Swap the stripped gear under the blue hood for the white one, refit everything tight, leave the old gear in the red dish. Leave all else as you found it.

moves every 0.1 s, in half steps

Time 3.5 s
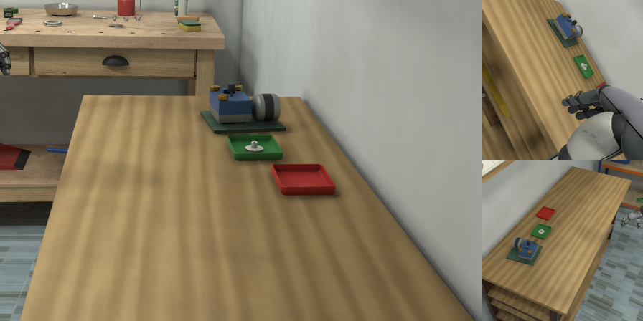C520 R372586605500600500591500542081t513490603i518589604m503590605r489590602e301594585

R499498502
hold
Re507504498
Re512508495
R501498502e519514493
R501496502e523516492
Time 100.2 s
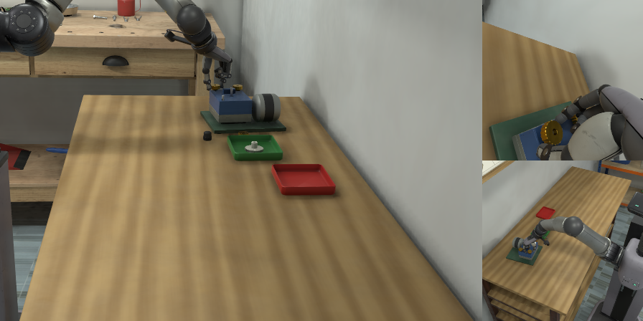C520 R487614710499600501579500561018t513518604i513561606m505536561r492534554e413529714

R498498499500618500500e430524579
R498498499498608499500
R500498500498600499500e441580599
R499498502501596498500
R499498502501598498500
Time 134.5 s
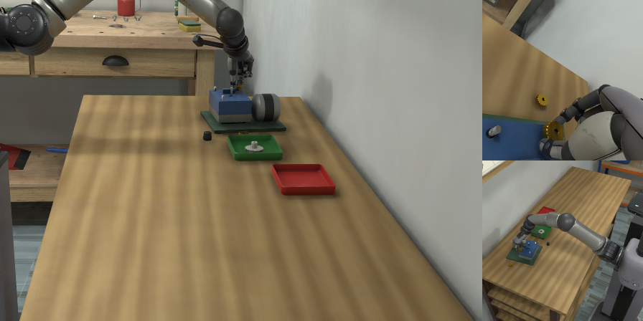C520 R501615714500600501530499595011t514523605i514555605m505538553r492536547e431539700

R498498499500370500500
R498498499498380499500
R496498499498396499500
R497498497498430499500
R497498497500464500500
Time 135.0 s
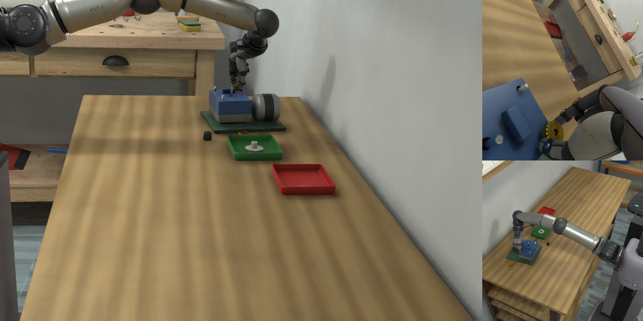C520 R501615714500600501448499585011t515524605i514555605m505538553r492536547e444558691

hold
hold
hold
R498498499498506499500t499509498i501491498
R498498499498518499500t500503499i500497499e492482512
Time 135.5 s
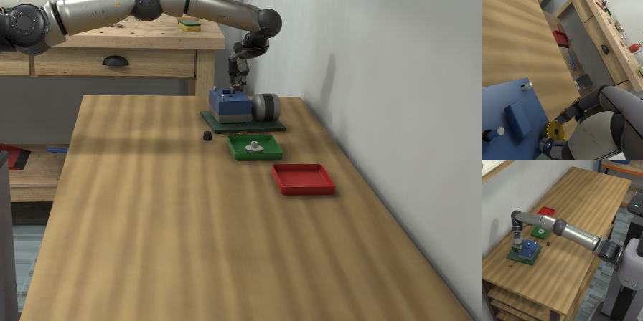C520 R501615714500600501444499583011t514524605i514556605m505538553r492536547e444560691

R498498501500550500500t500499500i500501500
R496498501500582500500t500497500i500502500
R496496499500612500500t500497500i500503500
R496496499500628500500t501497500i500503500e435404543
R496496499500638500500i500501500
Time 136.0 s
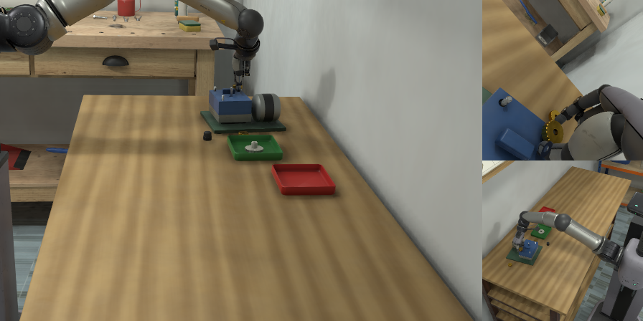C520 R501615714500600501503499600016t514520605i513559605m505538553r492536547e435543697

R497498497499644502500t500498500i500501500m500499504r500499504
R497500497499644502500t499498500m500498506e420456578
R497500497498644501500i499501500m500499506r500499505
R496500499498638499500m500500505r500499504
R498500501498626499500m500500504r500499504
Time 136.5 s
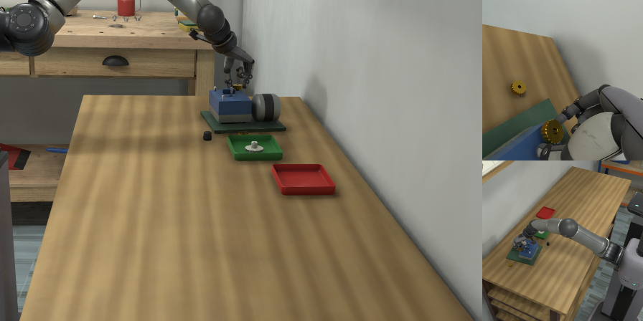C520 R501615713499600501590501544018t513518605i513560605m505536559r492534552e419534715

R499498502499614498500m500500502e437576619
R499498502501608498500m500500502
R499498502500606500500
R498500501500610500500e477648577
R500500500500618500500
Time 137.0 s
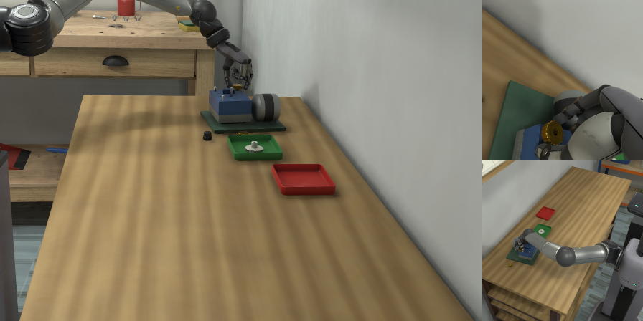C520 R501615714499600501593501463018t513518605i513561605m505536562r492534555e408556738

R499500498500626500500
R499498498500636500500e560590482
R499498498498640499500
R499498496498636499500
R499498496498626499500
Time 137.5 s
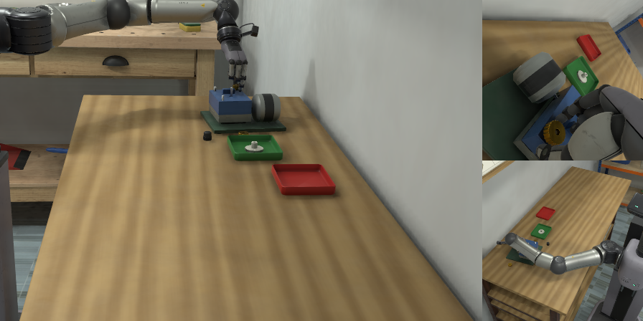C520 R501615714500600501519501402018t513518605i513561605m505536562r492534555e420575734

R497496495500602500500
R497496497500564500500
hold
R496498501
hold
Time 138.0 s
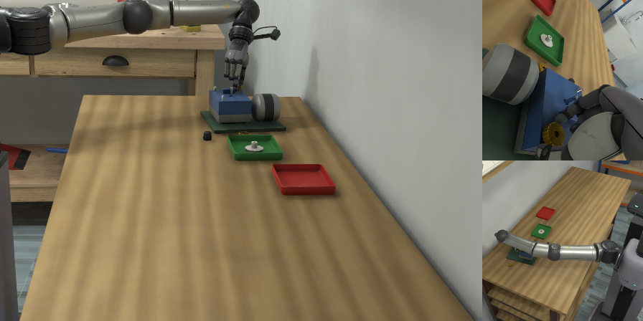C520 R502615714500600499473499404018t513518605i513560605m505536562r492534555e433574721

hold
Rt500505500i500495500
R496500499502498501500
R496498499502492501500t500505500i500495500
R496498499500484500500i500499500
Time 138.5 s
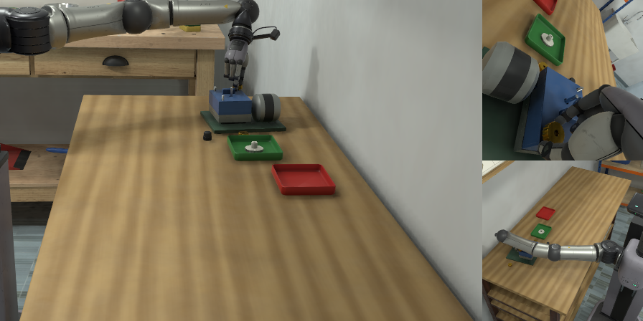C520 R501615713500600500474500403013t513521605i513557606m505536562r492534555e432574722

R498498499501464498500t500505499i501495499m500500499e462508543
R498498499501442498500t500509497i501491497m500500497r500500498
R498498501501410498500t500511497i501489497
R496498501501386498500i501489497m500500497r500500497e402496575
R496496499499370498500t500512497i502487497m500500497
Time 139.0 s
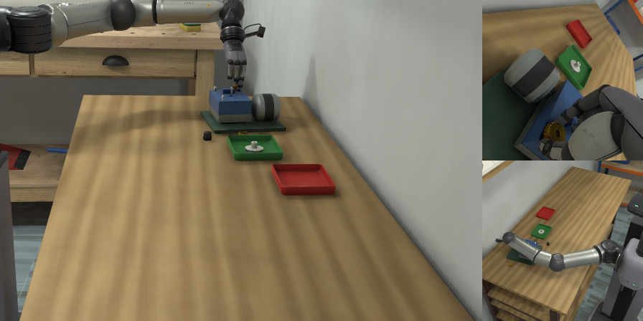C520 R502615714500600502523502403010t514523604i512555605m505536559r492534553e419575735

R494496498499366498500t499512497i502487496r500500498
R496496499497372497500m500500497r500500498e445418517
R495496496499378498500r500500498
R495496496499386498500e498368458
R495496494499390498500m500500498r500500498
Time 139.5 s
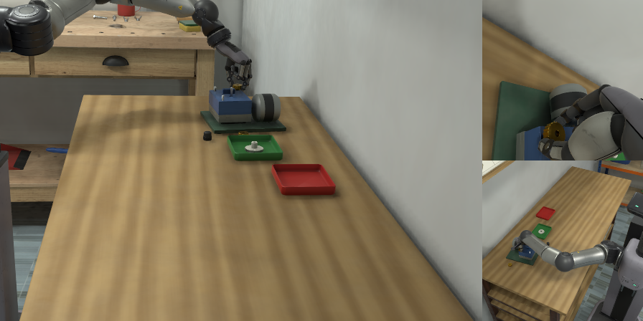C520 R501615714499600501593501463010t514524604i513555605m505537556r492534550e408556738

R497496495499394498500e545364392
R497498497501390498500
R499498498501386498500m500501498r500501499e566420370
R499498498502378499500
R499496498502370499500
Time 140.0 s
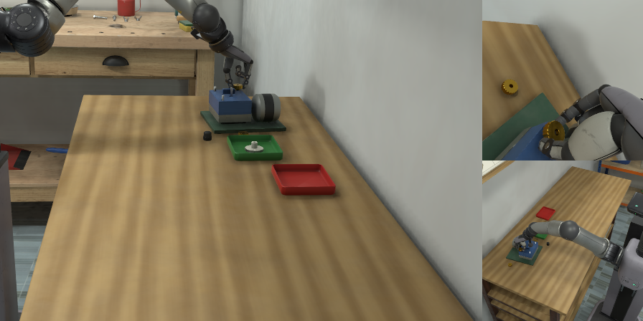C520 R501615714500600500589500545010t514524604i512556605m506537553r492535548e419533713

R499496498502366499500e578522415
R499496498502364499500t498511497r500501499e577552444
R498498499502362499500
R498498499502362501500
R498498499502370501500
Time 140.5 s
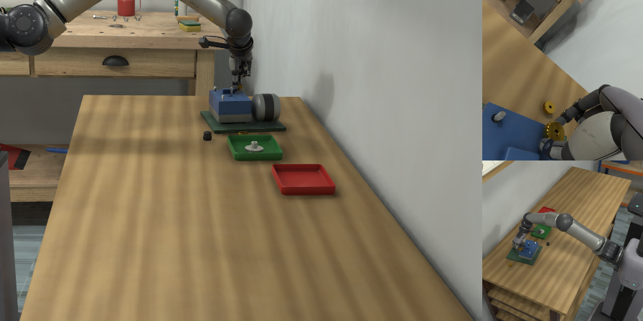C520 R501615714500600501508499600011t514523604i513555605m506538553r492536547e435542698

R498498499500380500500
R498498499500398500500
R498496499500432500500
hold
hold
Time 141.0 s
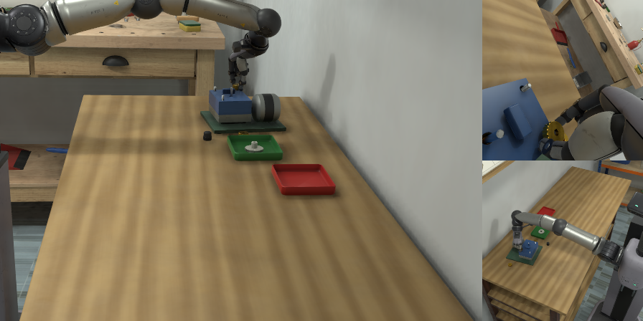C520 R501615714500600500445499583011t514523604i513555605m506538553r492536547e444560691

hold
R498498499t497512496
Rt498507498i502492498
R498498499500506500500t499502500i500498500
R498498499500518500500t501499500i500501500e491480508
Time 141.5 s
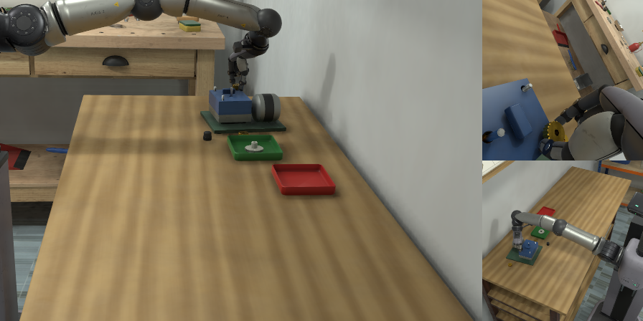C520 R501615713499600501445499583011t514523604i513556605m506538553r492536547e444560691

R498498501500552500500t501498500i500502500
R498498501500586500500t500496500i500503500e460414530
R496496499500614500500
R496496499500630500500e432406546
R496496499500640500500t500498500m500499504r500499503
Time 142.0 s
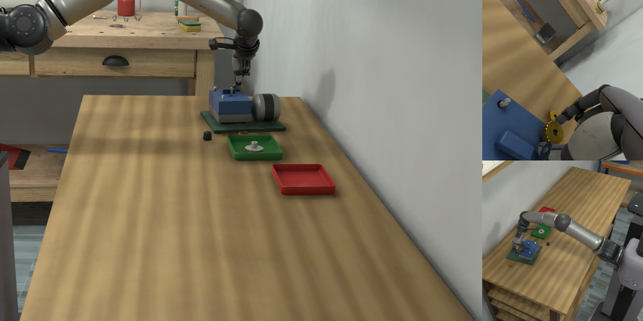C520 R501615714500600501505499600017t514519605i513559605m506538553r492536547e435543697

R497498497499644502500t499499500i500501500m500500505r500498505
R497500497499644502500m500500505r500498505e420458578
R497500497498644501500m500500505r500499505
R496500499498634499500m500500504
R498500501498622499500m500500502
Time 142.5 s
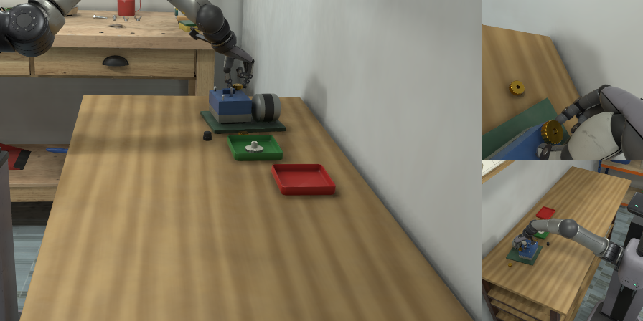C520 R501615713499600501591500542018t513518605i513561605m506537560r492533554e418534715

R498498501501610498500m500500502r500500501e438574615
R499498502500604500500r500500501
R499498502500602500500
R499500502500606500500
R498500499500614500500
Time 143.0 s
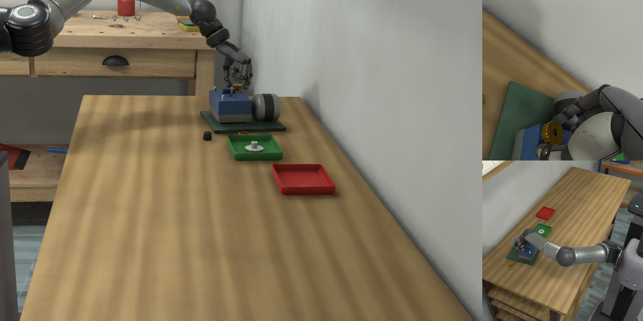C520 R501615714499600501593501464018t513518605i513561605m506537562r492534555e408556738

R499500498500624500500e526626518
R499498498500634500500
R499498498498640499500
R499498498498636499500
R499498496498626499500
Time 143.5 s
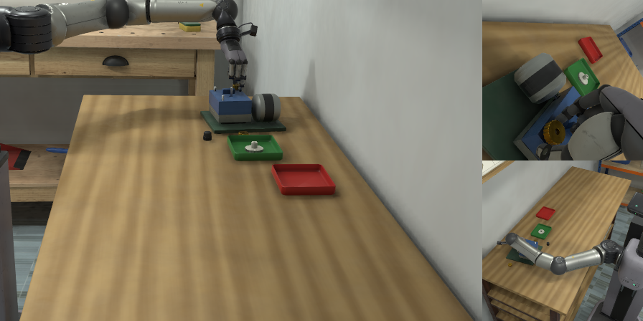C520 R501615714500600500521500402018t513518605i513561605m506537562r492534555e419575735

R497496495500606500500
R497496497502568501500
R496496499502532501500
R496498501
R496498501502502501500
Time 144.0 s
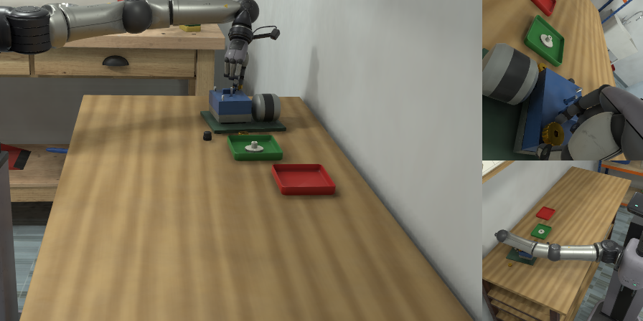C520 R501615714500600499473499404018t513518605i513560605m506537562r492534555e433574722

hold
Ri500501500
hold
Rt500505500i500495500
hold
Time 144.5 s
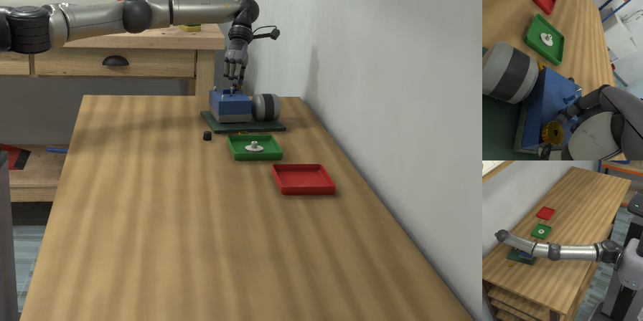C520 R501615714500600500472500404015t513520605i513558606m506537562r492534555e433574722

R496498499500496500500t500505500i500495500
R496498499500492500500t500501500i500498500
R496498499500480500500t500506498i501494498r500500499e478510525
R498498499500460500500t500511497i501489497m500500497r500500498
R498498499501436498500t500513496i501488496r500500497
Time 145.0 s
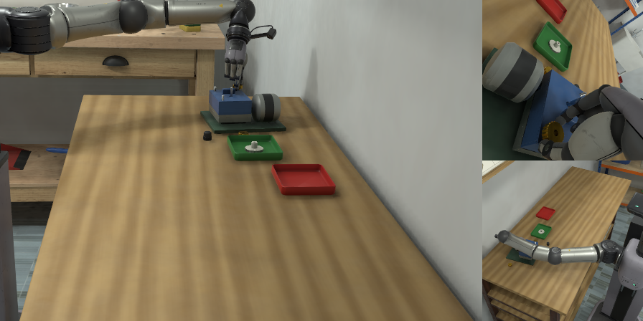C520 R501615714500600500488500401011t513523604i512555605m506537560r492534554e429575726

R498498501501406498500t500512497i502488497
R496498501501382498500m500500497r500500498e400494574
R496498499501368498500t501512497i502487496r500500498
R498496499499366498500m500500497r500500498
R498496499499370498500e447408511
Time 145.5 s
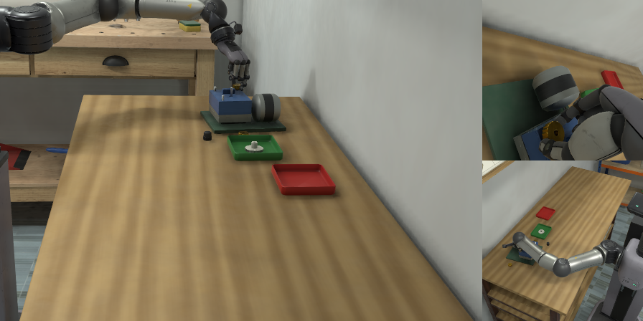C520 R501615714499600502570502429010t513524604i512555605m506537556r492534551e411570740

R496496499499376498500m500500498r500500498
R497498497499384496500
R497498497499390496500m500500498r500501498e528352412
R497498497499392498500
R498498499498390499500
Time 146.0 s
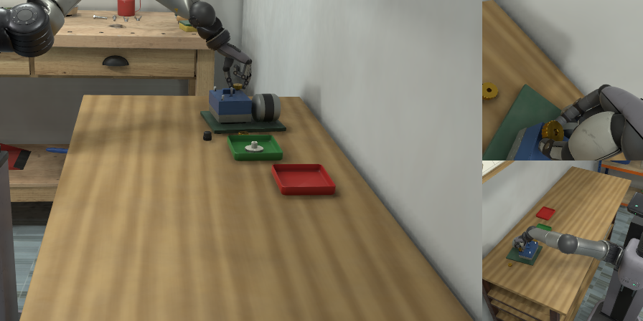C520 R501615714500600501600500508010t514524604i512555605m506537554r492534548e411541728

R498498499500384500500t499511497m500501499r500501499e568432372
R498498499502376499500
R498498499502368499500e576500400
R498498499501364498500e577534431
R498498499501362498500e578558448
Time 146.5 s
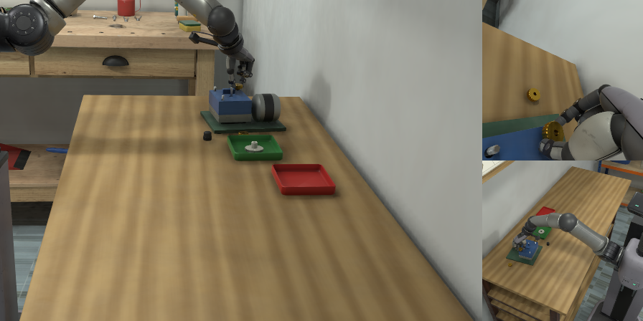C520 R501615714500600501552499586011t514523604i513555605m506538553r492535547e426534704

R498498499501362498500
R496498499502364501500
R497498497500372500500
R498498499500382500500
R497498497500406500500
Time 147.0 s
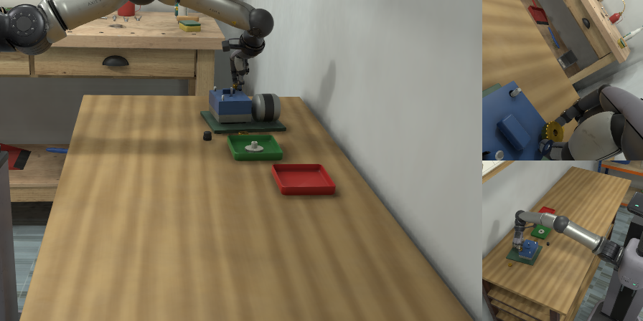C520 R501615714500600501458499591011t514523604i513554605m506538553r492535547e441552693

R497498497500444500500
hold
hold
hold
hold
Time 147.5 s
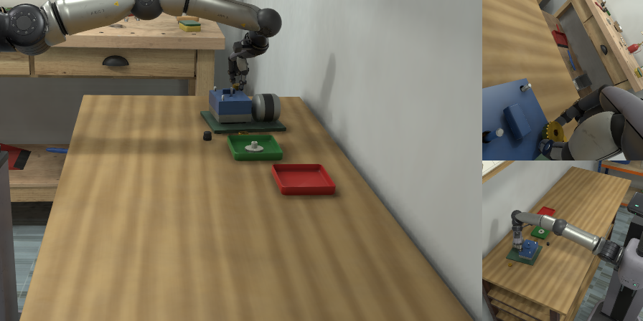C520 R501615714500600501444499583011t513523604i513555605m506538553r492535547e444560691

R498498499498506499500t499507498i501493498
R498498499500516500500t500501500i500499500
R498498499500548500500t500498500i500501500e478448518
R498498499499582502500t500497500i500502500
R496496499499612502500t500496500i500503500
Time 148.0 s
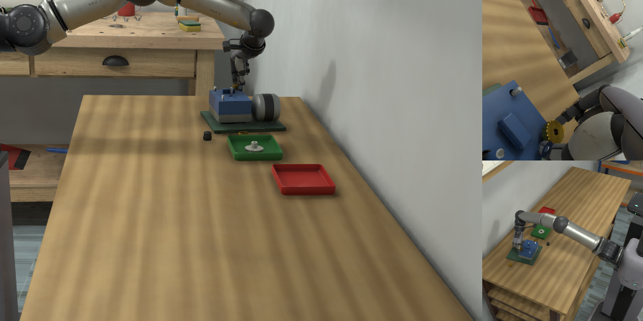C520 R501615714499600501474499597015t513521604i512557605m506538553r492535547e441552694

R496496499500630500500e434404545
R496496499500638500500m500500501r500500501
R497498497498642501500i500501500m500499505r500499504
R496500499499644502500i500501500m500498506r500498505e420456578
R497500497499644502500m500499506r500499505
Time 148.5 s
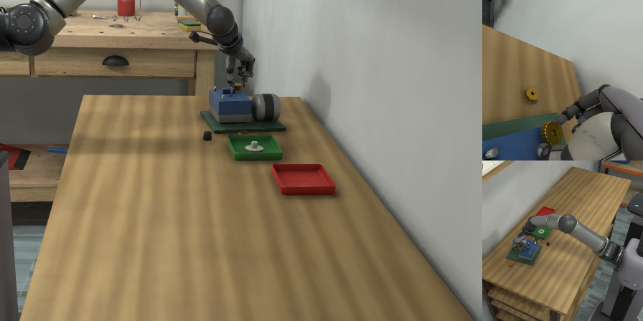C520 R501614714499600502571499570017t513518604i512560605m506536558r492534551e425535706

R496500499498638499500i500501500m499500504r500500504
R498498499498626499500m499501503e429540612
R498498501498614499500m500500502r500500502
R499500502500608500500
R499500502500606500500m500500501
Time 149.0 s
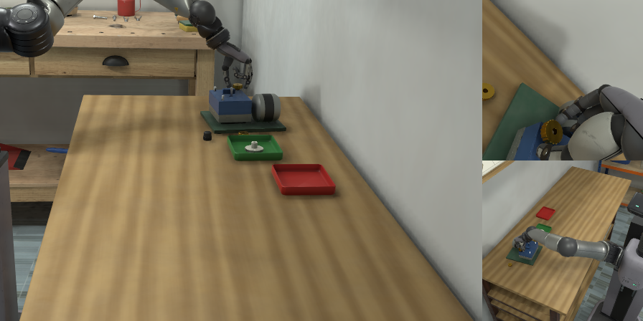C520 R501614713500600501599501486018t513518604i512561605m505536562r492534555e410544730

R499500502500610500500e474650580
R498498499500618500500
R498498499500626500500
R499500498500636500500
R499498498498640499500e589562456
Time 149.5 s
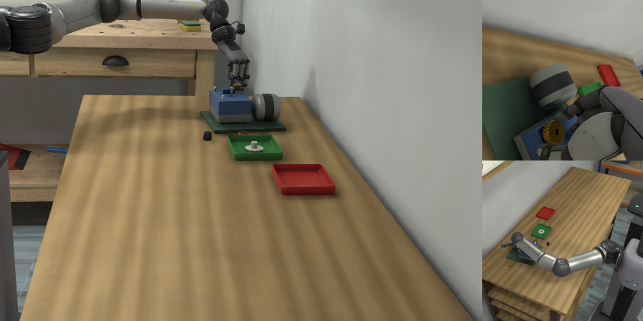C520 R501615714499600501548502413018t513518604i512561605m505536562r492534555e412571739

R499498496498636499500
R499498498498626499500
R497498497500602500500
R495496496502564501500
hold
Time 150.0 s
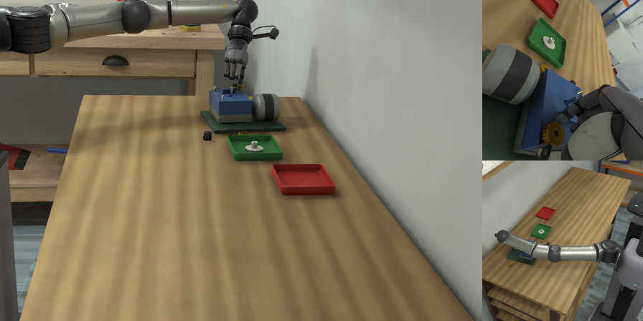C520 R501614713500600499474499403018t513518604i513560605m505536562r492534555e432574723

hold
hold
R498500499
R499500498500500500500
hold
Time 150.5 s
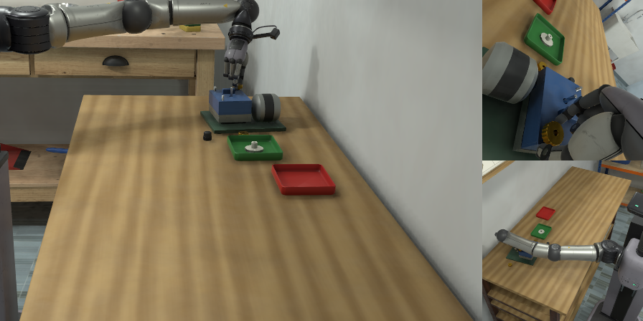C520 R501614714500600500473500404018t513518604i513560605m505536562r492534555e433574722

Ri500501500
R498498499
Rt500502500i500499500
Rt500505500i500496500
R496498499500498500500
R496498499500494500500t500504500i500496500
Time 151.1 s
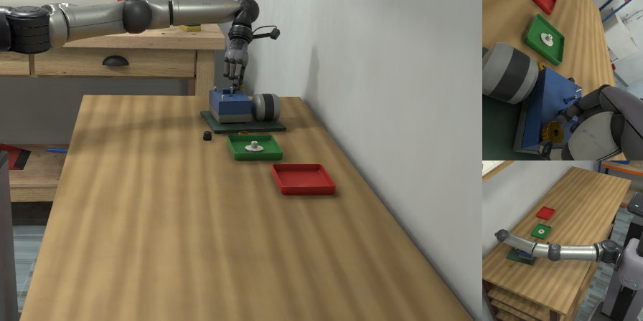C520 R501615714500600500473500404013t513522605i513557605m505536562r492534555e433574722

R496498499500486500500t500499500i500496500
R498498499500468500500t500504499i500496499
R498498499500448500500t500509498i501492498m500500498r500500498e449508551
R498498501501416498500t501514496i502489496m500500497
R498498501501390498500r500500497e402502577
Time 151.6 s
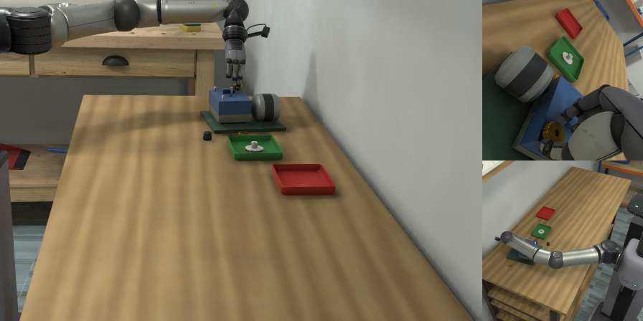C520 R501615714500600501510501401010t514524604i513556605m505537560r492534554e424575731

R496496499501372498500t500512497i502488497m500500497
R496496499499366498500r500500498
R497496497499368498500m500500497r500500498e437426523
R497496497499374498500r500500498
R499496498499382498500
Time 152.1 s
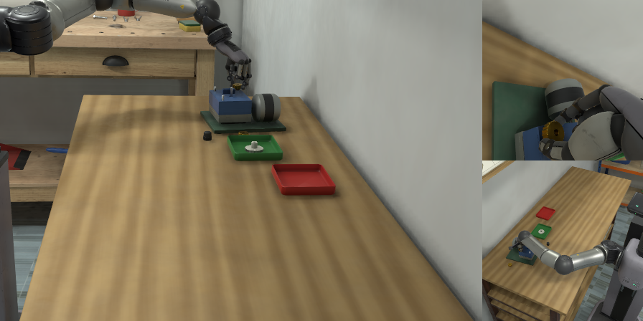C520 R501614714499600501588501453010t514524604i513556605m505537556r492534550e408563740

R499496498499390498500m500500498r500500498
R499498498499394498500e542358396
R497498497499390498500
R499498498499386498500m500501498r500501498e564416371
R498498499501378498500
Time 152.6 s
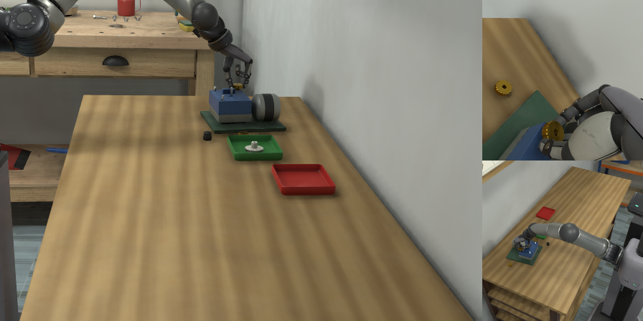C520 R501614714500600501594500534010t514524604i513555605m505537554r492534548e416535718

R498498499501370498500
R498498499501364498500e577522419
R498498499501362498500r499501500e577550446
R498498499500362500500
R498498499500362500500
